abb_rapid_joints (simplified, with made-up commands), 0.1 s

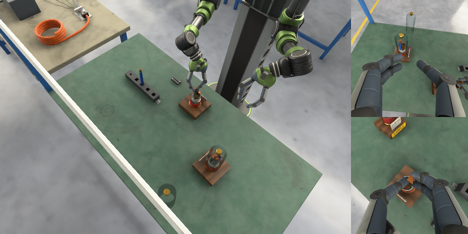R joints -21 0 92 50 -80 49, 494 61 160, 46 41 -79, 69 -72 3, 4, tips 0 -9 144, 12 11 146, -12 13 146. L joints 33 -11 125 59 -93 55, 502 317 323, 77 3 -64, 4 -100 0, 29, tips 0 24 146, 12 -22 146, -12 -23 146. Torso joints 842. Base. Camera 1062 469 1039, -37 -35 -86, -72 69 3
T_ROB_R: MoveAbsJ [-21.2,0.5,92.4,50.2,-80.4,49.4], v10, fine, tool0;
T_ROB_R: g_MoveTo 4.0;
T_ROB_R: Set_thumb [0.0,-9.5,144.1];
T_ROB_R: Set_index [11.5,10.6,145.9];
T_ROB_R: Set_middle [-11.5,12.6,146.4];
T_ROB_L: MoveAbsJ [33.2,-10.8,125.4,58.9,-92.8,55.1], v10, fine, tool0;
T_ROB_L: g_MoveTo 29.2;
T_ROB_L: Set_thumb [0.0,23.9,145.8];
T_ROB_L: Set_index [11.5,-22.3,146.4];
T_ROB_L: Set_middle [-11.5,-22.5,146.3];
Set_torso [841.7];
Set_base [0.0,0.0,0.0];

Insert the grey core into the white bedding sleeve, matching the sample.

T_ROB_R: MoveAbsJ [-21.2,0.4,92.4,50.3,-80.5,49.5], v10, fine, tool0;
T_ROB_R: g_MoveTo 0.0;
T_ROB_R: Set_thumb [0.0,4.5,137.1];
T_ROB_R: Set_index [11.5,-2.9,139.4];
T_ROB_R: Set_middle [-11.5,-2.4,139.4];
T_ROB_L: g_MoveTo 29.1;
T_ROB_L: Set_thumb [0.0,23.9,145.7];
T_ROB_L: Set_index [11.5,-22.9,146.4];
T_ROB_L: Set_middle [-11.5,-22.6,146.3];
Set_base [0.0,0.1,0.0];
